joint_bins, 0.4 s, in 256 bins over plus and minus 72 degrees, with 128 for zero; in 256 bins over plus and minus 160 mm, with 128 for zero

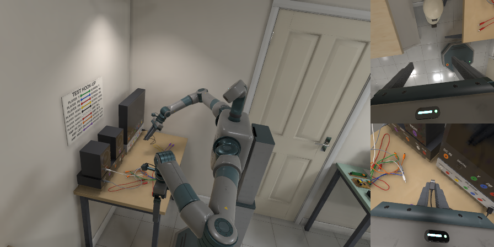R joints 86 68 -108 108 -106 37 13, 634 -356 957, 45 31 -84, 56 -83 0, 18. L joints 78 90 -66 142 -80 98 -127, 332 421 1116, 0 0 -100, 0 -100 0, 128. Torso joints 804. Base. Camera 209 1126 1918, 8 -88 -46, -98 -16 13

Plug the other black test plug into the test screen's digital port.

125 117 139 123 105 153 184 0 128 128 128 128 128 128 128 255 128 128 128 128
